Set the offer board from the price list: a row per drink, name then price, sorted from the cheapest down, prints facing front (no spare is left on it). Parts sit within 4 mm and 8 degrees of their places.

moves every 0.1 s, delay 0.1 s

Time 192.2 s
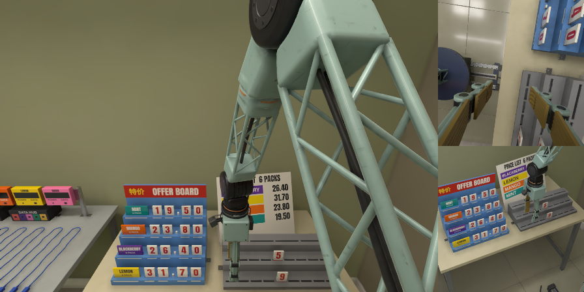C520 R512667385500600500500500600081e526480329

done
